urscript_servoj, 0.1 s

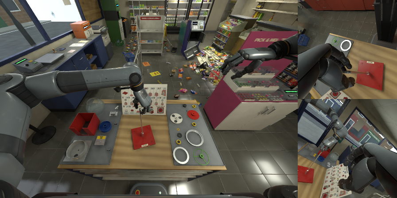R joints 35 88 -9 84 146 -88 -62, 518 -361 573, 8 40 -91, 17 90 41, 35, tips 17 21 124, 26 72 125, 6 72 124, -13 41 67. L joints 79 55 -73 113 105 -74 -51, 479 52 369, 17 27 -95, 51 80 31, 21, tips 17 -28 123, 25 -66 125, 6 -65 124, -13 -41 67. Torso joints 935. Base. Head 0 46. Camera 131 0 811, 70 0 -72, 0 -100 0
servoj([0.6084, 1.5340, -0.1641, 1.4699, 2.5446, -1.5439, -1.0808]) # right
rq_move(163) # right
set_thumb([0.017, 0.021, 0.124]) # right
set_index([0.026, 0.072, 0.125]) # right
set_middle([0.006, 0.072, 0.124]) # right
set_ring([-0.013, 0.041, 0.067]) # right
servoj([1.3801, 0.9564, -1.2710, 1.9691, 1.8385, -1.2993, -0.8945]) # left
rq_move(198) # left
set_thumb([0.017, -0.028, 0.123]) # left
set_index([0.025, -0.066, 0.125]) # left
set_middle([0.006, -0.065, 0.124]) # left
set_ring([-0.013, -0.041, 0.067]) # left
set_torso([0.935])
set_base([0.000, 0.000, 0.0000])
set_head([-0.0001, 0.8017])

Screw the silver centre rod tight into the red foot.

rq_move(162) # right
set_thumb([0.017, 0.020, 0.124]) # right
servoj([1.3651, 1.0284, -1.2917, 2.0575, 1.7117, -1.1683, -0.4160]) # left
set_ring([-0.014, -0.041, 0.067]) # left
set_base([0.000, 0.000, -0.0002])
